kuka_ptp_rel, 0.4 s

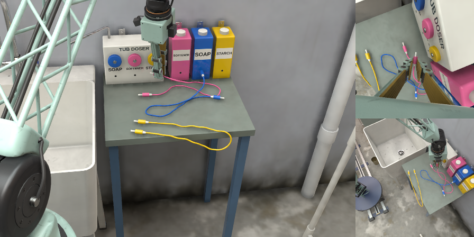R joints -36 52 89 0 32 -86, 764 541 99, 9 7 -99, 84 52 12, 13. Torso joints 204. Base. Camera -36 -528 926, 51 60 -62, 78 -62 4

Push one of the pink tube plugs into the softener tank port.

PTP_REL {A1 1.73, A2 1.84, A3 -5.14, A4 -1.80, A5 6.34, A6 23.76}
GRIP(0.0)
